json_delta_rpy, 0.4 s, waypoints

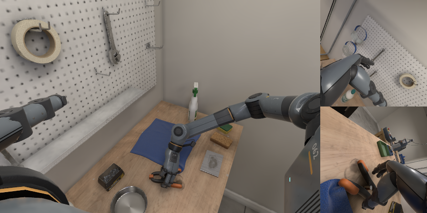R 495 -137 918, 37 19 -91, -46 89 0, 80, tips 17 -2 124, 28 94 125, 6 95 125, -13 40 67. L 487 237 1542, 70 -67 -25, -66 -74 13, 96, tips 17 13 122, 29 -106 124, 6 -107 125, -18 -107 121. Camera 272 264 1655, 42 -69 -59, -86 -51 -2

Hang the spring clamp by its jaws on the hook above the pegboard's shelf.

{"right": {"position": {"x": 7.5, "y": 3.0, "z": -22.0}, "rotation": {"roll": -0.1, "pitch": -0.1, "yaw": -0.1}, "grip": 0.78, "thumb": {"thumb_x": 0.0, "thumb_y": 2.8, "thumb_z": -0.5}, "index": {"index_x": -0.1, "index_y": -0.8, "index_z": 0.7}, "middle": {"middle_x": 0.0, "middle_y": -2.1, "middle_z": 0.0}, "ring": {"ring_x": 0.0, "ring_y": 1.0, "ring_z": 0.0}}, "left": {"position": {"x": -0.7, "y": -0.3, "z": 0.4}, "rotation": {"roll": 0.0, "pitch": -0.1, "yaw": 0.0}}}
